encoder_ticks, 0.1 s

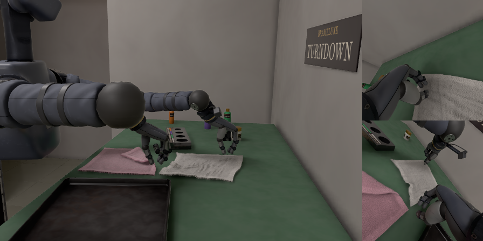R joints 95 31 -100 129 -131 79 -90, 443 -28 62, 4 1 -100, 96 26 4, 12, tips 15 34 125, 24 60 125, 6 61 126, -10 40 66, -21 39 59. L joints 74 18 -70 70 35 -80 64, 713 106 45, 4 1 -100, -96 -26 -5, 11, tips 15 -33 124, 24 -60 125, 6 -60 125, -9 -40 66, -22 -39 59. Torso joints 578. Base. Camera 405 -1006 404, 12 97 -21, 99 -12 1
3126,2400,910,3519,553,2947,1021,12,15,34,125,24,60,125,6,61,126,-10,40,66,-21,39,59,2892,2249,1249,2842,2449,1138,2775,11,15,-33,124,24,-60,125,6,-60,125,-9,-40,66,-22,-39,59,578,0,0,2048

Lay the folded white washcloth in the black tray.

3125,2399,910,3517,554,2947,1021,12,15,33,125,24,60,125,6,61,126,-10,40,66,-21,39,60,2892,2249,1248,2841,2448,1138,2775,13,15,-33,124,24,-60,125,6,-60,125,-10,-40,66,-21,-39,60,578,0,0,2048
